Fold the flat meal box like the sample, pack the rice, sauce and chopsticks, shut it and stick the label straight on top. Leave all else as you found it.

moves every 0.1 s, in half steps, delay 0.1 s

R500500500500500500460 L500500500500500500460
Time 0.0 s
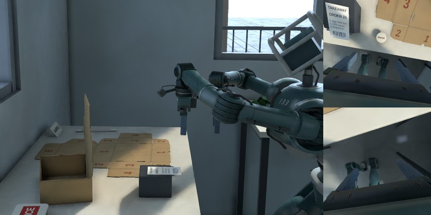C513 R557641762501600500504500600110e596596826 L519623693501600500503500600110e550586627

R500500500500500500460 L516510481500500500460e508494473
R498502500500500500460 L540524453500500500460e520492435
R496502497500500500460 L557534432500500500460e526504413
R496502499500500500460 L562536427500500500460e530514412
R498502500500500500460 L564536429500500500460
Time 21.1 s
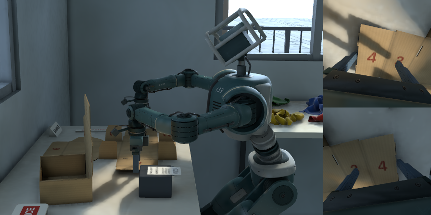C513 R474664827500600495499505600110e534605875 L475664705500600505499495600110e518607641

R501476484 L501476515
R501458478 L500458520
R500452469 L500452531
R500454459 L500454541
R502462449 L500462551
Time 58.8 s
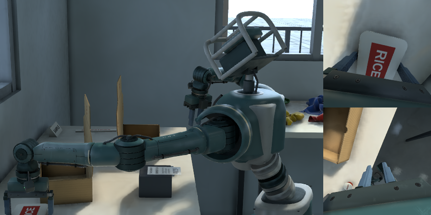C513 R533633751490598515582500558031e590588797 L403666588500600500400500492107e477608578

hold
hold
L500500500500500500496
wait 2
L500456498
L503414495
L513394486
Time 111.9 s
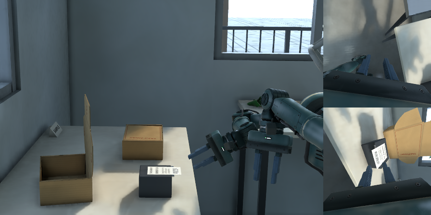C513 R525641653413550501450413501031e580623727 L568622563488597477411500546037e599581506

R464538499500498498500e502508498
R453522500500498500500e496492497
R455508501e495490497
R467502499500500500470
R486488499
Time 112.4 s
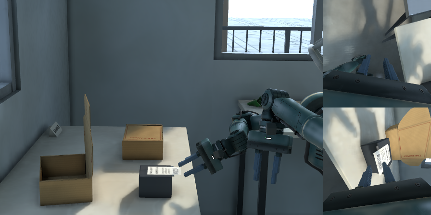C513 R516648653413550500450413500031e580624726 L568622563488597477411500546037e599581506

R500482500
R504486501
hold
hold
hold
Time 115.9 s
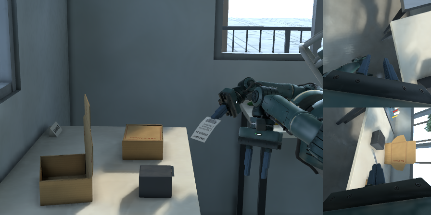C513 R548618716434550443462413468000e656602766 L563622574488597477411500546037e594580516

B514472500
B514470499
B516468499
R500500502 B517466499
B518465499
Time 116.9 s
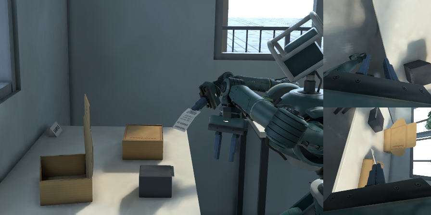C513 R531617751434550443462413468000e639602801 L545622609488597477411500546037e575580552

B520460500
B520460500
B520460499
B520460499
B520460499
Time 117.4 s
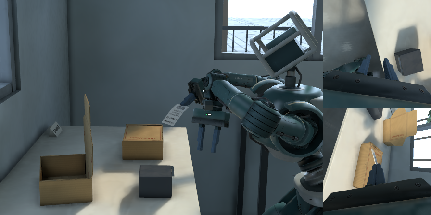C513 R520618773434550443462413468000e628602822 L533622631488597477412500547037e564580573

B519461499
B519462499
B518464499
B517465499
B517467499
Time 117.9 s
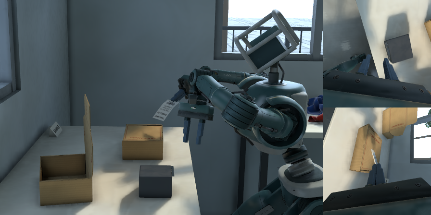C513 R510618794434550444462413468000e618602843 L523622651488597477412500547037e553580594

B516468499
B515470500
B514472500
B513475499
B511477499
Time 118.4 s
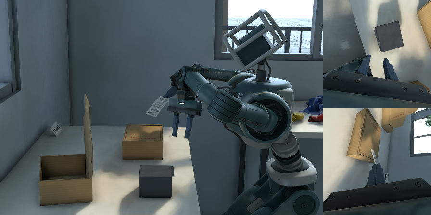C513 R501618811434550444462413468000e610602859 L514622668488596477412500547037e545580611

B510479500
B509482500
B508485499
B506488499
B505490500
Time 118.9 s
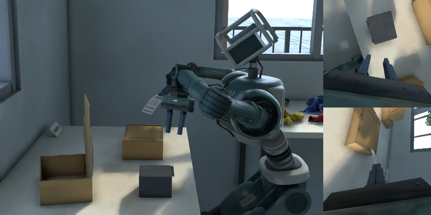C513 R496618822434550444462413468000e605602870 L509622679488597477412500547037e539580621

B503493500
B502496500
hold
hold
hold
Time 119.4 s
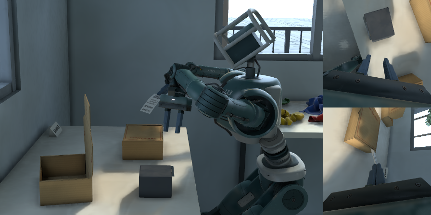C513 R495618825434550444462413468000e604602873 L507622682488597477412500547037e537580625

hold
R490502461500482500500 L482500539503518496492e481476525
R479506422500464500500 L464502576506536491500e455468552
R472510406500456500500 L456502593504544489500e442476565
R474506409500458500500 L459504592506544491500e442492565
R476504407502458500500 L459502592508544491500e443500566
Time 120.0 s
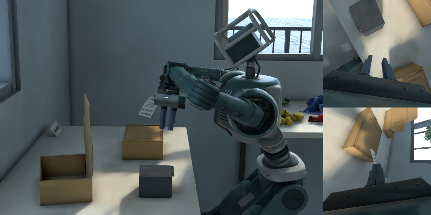C513 R491619812447549431469413461000e590603876 L501622695489598482424503565029e530576634

R475506405502458500500 L456502593508546491500e447500571
R474508407500458500500 L457504591506544491500
R474506407500456500500 L458502593506544491500
R474506409500458500500 L457502591506544491500
R476506409500460500500 L456502593508544491500
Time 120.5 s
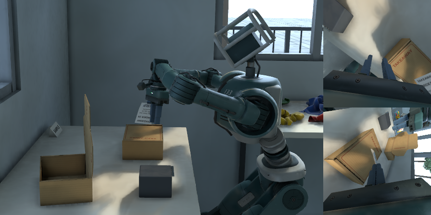C513 R484620787477550416487413452000e559604873 L490622720492599491456504590029e516576653

R480504427500466500500 L459502592508544491500
R486502448500476500500 L459500588506542491500
R493500474500488500500 L467502573506536493500
R498500491 L477502552505526495500
L488500528502514498500
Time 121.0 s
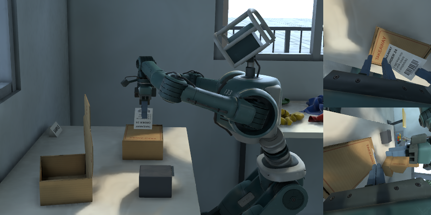C513 R479621770501550414500414450000e538606863 L480623743499600499493501600029e508580675

hold
hold
hold
R496528507
R491554514500498500500
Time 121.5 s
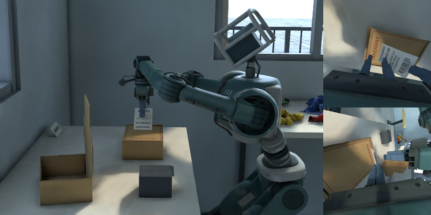C513 R479621770501550414500414450000e538606863 L478623747500600500500500600029e507581679

R493554513
R496542507 L499504504
R500542512 L498522528
R500550520 L497546555500498500500
R499552522 L497564563
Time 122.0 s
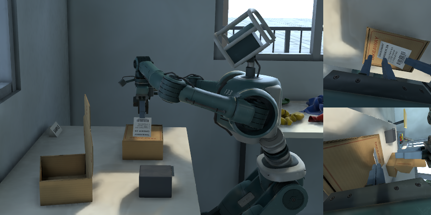C513 R478634773501550413501413450000e539611863 L478625749500600500499500600029e507582681

R499548516e507510504 L497570553
R500530508e505502503 L498570538
R499510504 L501562527
L500546512
L501532504
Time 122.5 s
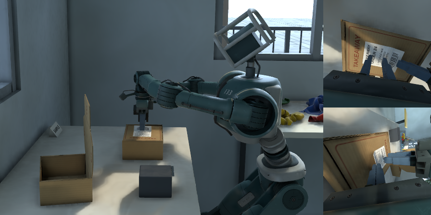C513 R478643776501549413501413451000e541613864 L478642761500600500499500600029e505590692

L500516500
hold
hold
R500496502502500498514
R500488502
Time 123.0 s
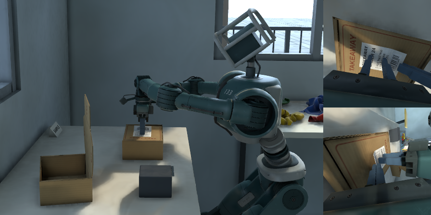C513 R478643776501549413501413451000e541613864 L478646762499600500499500600029e505592692

R500486500500500500500
R500488508
R500474541
R499454575
R498444589 L500496500
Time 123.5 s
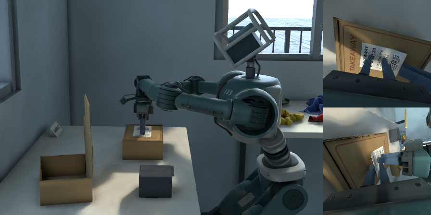C513 R478639780501550413501413450014e543612865 L478646762499600500499500600028e505592692

R498440589 L500486508
R497438581 L499484536
R500440569 L500494561
R500462541 L500510549
R499486514 L498518518
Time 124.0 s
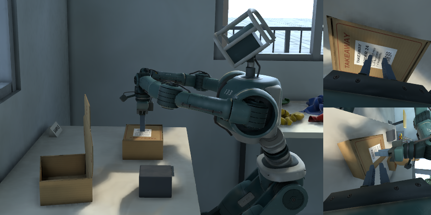C513 R478624802501550413501413450014e549607869 L478644769500600500499500600029e506591699

L498514500
hold
hold
hold
hold
R505496507500500500540 L502468490500500500540
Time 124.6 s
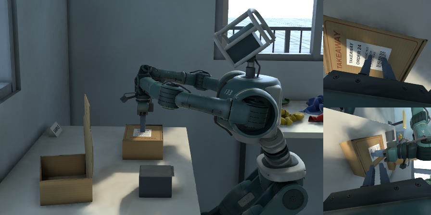C513 R478622804501550413501413450014e549607869 L478646771500600500499500600029e507593702

R510492512500500500540 L508432479500500500540e504456480
R513488515500500500540 L520424455500500500540
R511490517500500500540 L530444435500500498533
R509490516500500500537 L533458421
R511490517 L536466416
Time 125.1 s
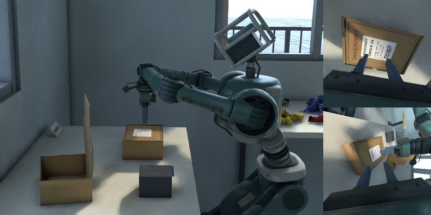C513 R480620807501550413501413450042e552606870 L481632763500600501499499600055e507584692

R513490517 L538468414498500500500
R513490515 L538472414
R511490515 L538472414
R511490515 L538472416
R511490515 L531478431
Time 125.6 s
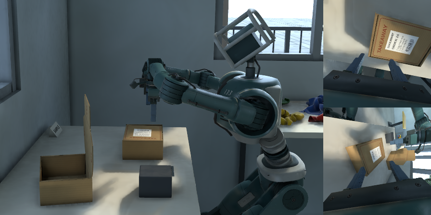C513 R483617811501550413501413450070e555606872 L491624740500600500499500600070e509580668

R511492515 L522484452
R508496510 L512492474
hold
R500500500
hold
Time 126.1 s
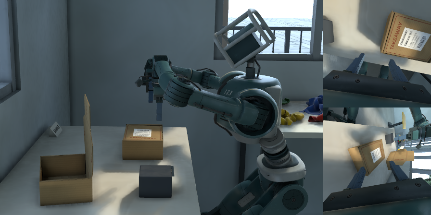C513 R486615814501550413501413450070e557605872 L496620729500600500499500600070e513580657

hold
hold
hold
hold
hold
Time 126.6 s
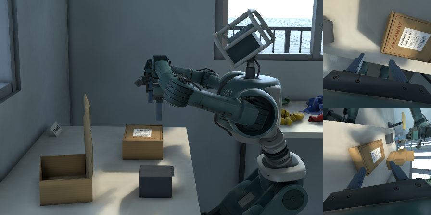C513 R486615814501550413501413450070e557605872 L496620729500600500499500600070e513580658

hold
hold
hold
hold
hold
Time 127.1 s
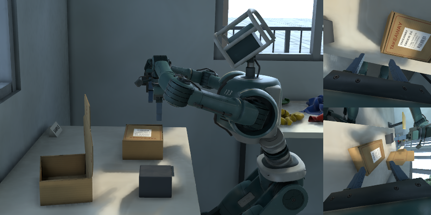C513 R486615814501550413501413450070e557605872 L496620729500600500499500600070e513580658

done
